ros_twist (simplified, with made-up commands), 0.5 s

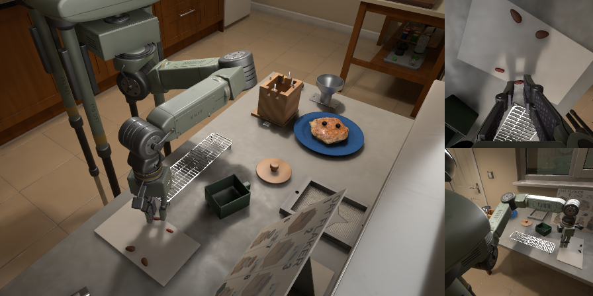R 622 -232 40, 0 0 -100, -80 -60 0, 17. Base. Camera 1089 -464 711, -53 52 -67, 69 72 1

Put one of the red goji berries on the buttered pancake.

twist: {linear: {x: 0.001, y: 0.001, z: 0.052}, angular: {x: 0.00, y: 0.00, z: 0.00}}
gripper: {position: 0.015}
cmd_vel: {linear: {x: 0.000, y: 0.000}, angular: {z: 0.000}}
